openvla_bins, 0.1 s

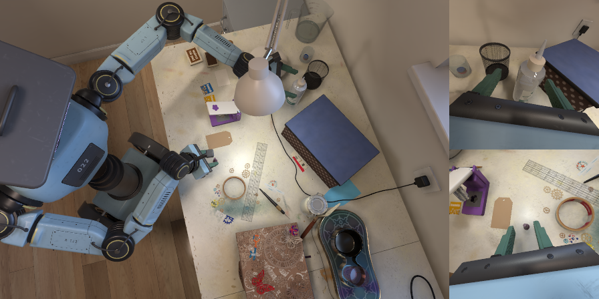R -49 33 1055, 48 -7 87, 52 82 -22, 39. L 259 -248 1090, 90 22 37, -12 95 -27, 91. Camera 1099, 0 -27 -96

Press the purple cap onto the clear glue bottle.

131 129 136 128 128 128 91 132 132 131 128 127 128 210
